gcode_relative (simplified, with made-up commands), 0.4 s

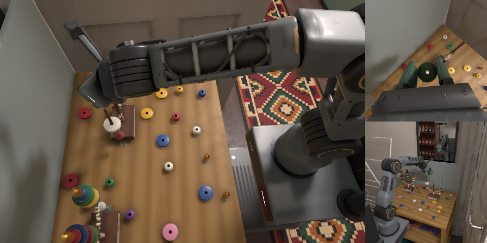R 621 -115 297, 57 -40 -72, -58 -81 0, 42. Base. Camera 478 187 716, -9 -43 -90, -99 9 6

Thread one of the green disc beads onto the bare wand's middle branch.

G91 G1 X-32.5 Y-21.7 Z6.0 A-0.3 B-0.5 C0.6 S32.3
